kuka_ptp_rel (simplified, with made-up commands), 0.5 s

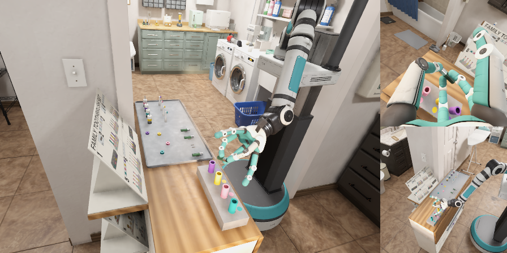R joints -47 61 84 49 -42 96, 690 489 205, 90 23 -37, 1 -86 -50, 21, tips 0 -17 144, 89 -29 145, 12 14 145, -13 15 146, -89 -29 145. Torso joints 870. Base. Camera 1023 910 632, -36 -77 -53, -93 37 9

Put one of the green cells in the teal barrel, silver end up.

PTP_REL {A1 -7.48, A2 18.51, A3 -23.73, A4 8.27, A5 -15.37, A6 21.21}
GRIP(6.4)
SET_ring({ring_x 1.1, ring_y 1.0, ring_z 0.0})
